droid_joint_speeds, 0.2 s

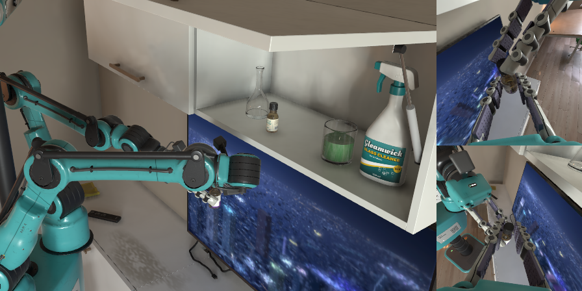R joints -2 30 85 56 109 78, 547 38 1516, -34 78 -53, 91 41 0, 22. L joints -19 -20 102 -18 31 -159, 536 47 1460, 86 -13 -49, -15 -99 0, 30. Torso joints 372. Camera 706 -1082 2141, -13 90 -42, 99 15 3

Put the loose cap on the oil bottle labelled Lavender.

[0.00, 0.00, 0.00, 0.00, 0.01, 0.01, 0.99, 0.00, 0.00, 0.00, 0.00, 0.00, 0.00, 1.00, 0.000]
